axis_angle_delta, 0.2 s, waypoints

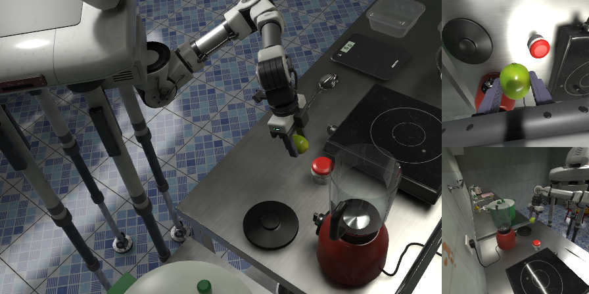R 596 -304 210, 21 -15 -97, 59 81 0, 44. Camera 433 -1094 1167, -2 65 -76, 99 -10 -12

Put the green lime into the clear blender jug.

position: 2.1 -5.4 8.9; rotation: -0.54 -0.75 0.39 7.4; gripper: 4.1
